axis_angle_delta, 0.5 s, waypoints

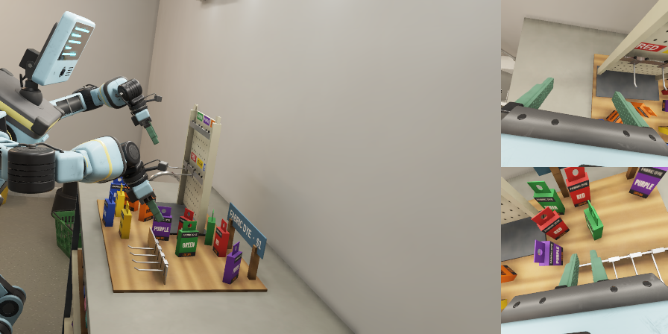R 553 -277 958, 58 8 -81, 13 -99 -1, 22. L 543 264 1092, 56 0 -83, 1 -100 0, 110. Base. Camera 438 -1658 1420, 25 95 -19, 96 -22 17

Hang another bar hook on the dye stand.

right position: -2.2 -6.4 -4.1; rotation: -0.51 0.84 -0.17 0.2
base: 0.0 0.0 0.0
